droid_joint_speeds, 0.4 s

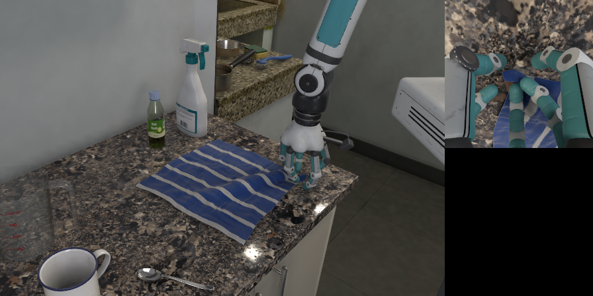R joints -56 43 124 2 13 -36, 281 338 15, 0 1 -100, -2 100 1, 21, tips 0 -37 147, 36 -11 147, 8 5 146, -8 5 146, -36 -12 146. Torso joints 835. Camera -525 635 583, 85 -12 -51, -11 -99 4

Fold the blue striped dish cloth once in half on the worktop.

[-0.02, -0.06, 0.00, -0.01, 0.06, 0.02, 0.96, 0.000, 0.000, 0.000, 0.000, 0.000, 0.000, 0.000, 0.000, 0.000, 0.000, 0.000, 0.000, 0.000, 0.000, 0.000, 0.000]
